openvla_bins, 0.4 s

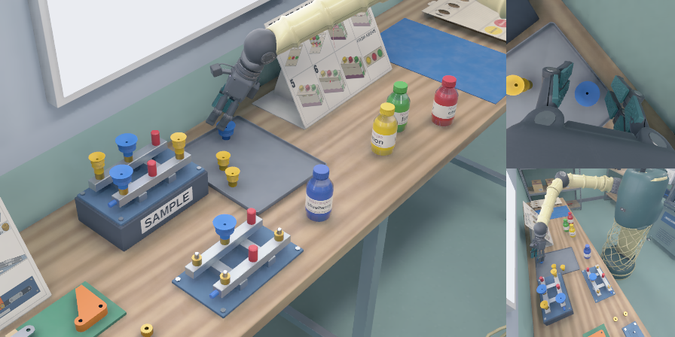R -86 -142 1999, -46 66 60, 15 -61 78, 67. Camera 1996, 0 -79 -61

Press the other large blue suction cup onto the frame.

128 129 130 128 128 128 153
